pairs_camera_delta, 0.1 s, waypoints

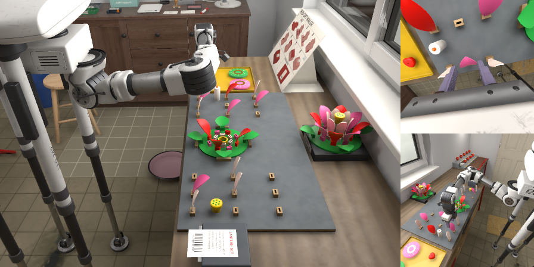R 18 -187 1361, 2 83 56, -3 56 -83, 48. Base. Camera 733, -3 -82 -57

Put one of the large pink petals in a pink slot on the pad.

position x=+0 y=+2 z=+1 rotation rx=+0.0 ry=+0.0 rz=+0.0 grip=+7 | base forward=+0 left=+1 turn_left=+0.0
